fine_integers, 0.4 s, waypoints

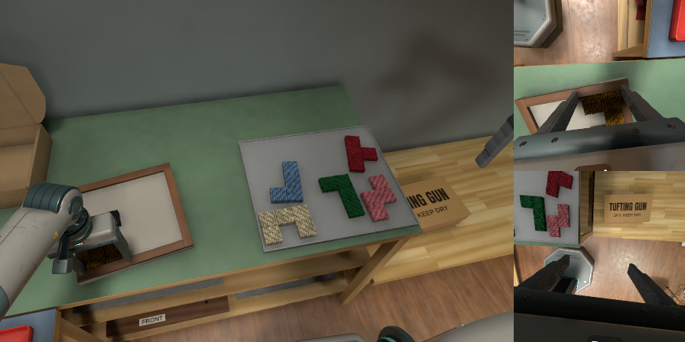R 449 -287 269, 0 0 -100, 0 -100 0, 128. L 407 612 46, 0 0 -100, -18 98 0, 94. Base. Camera 78 331 813, 58 -11 -81, -13 -99 4
44923,-28658,26891,-31413,0,-3,12800,40687,61178,4582,2916,-31264,48,9403,0,0,0

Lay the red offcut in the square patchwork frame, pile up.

44900,-28645,26906,-31401,-1,-3,12800,42514,56070,7601,2499,-31303,59,9403,1,0,2
